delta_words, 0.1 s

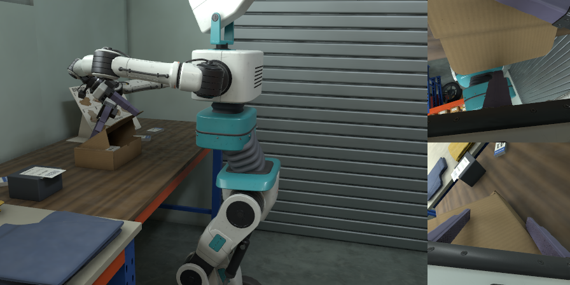R -478 380 1519, -18 67 -72, -47 59 66, 128. L -301 266 1474, 76 63 16, -1 -23 97, 0. Base. Camera 483, 1 25 97, 100 -3 0

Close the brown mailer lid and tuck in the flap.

R right 0 tipaway 0 close 1 L down 18 near 1 tipaway 0 B500500500
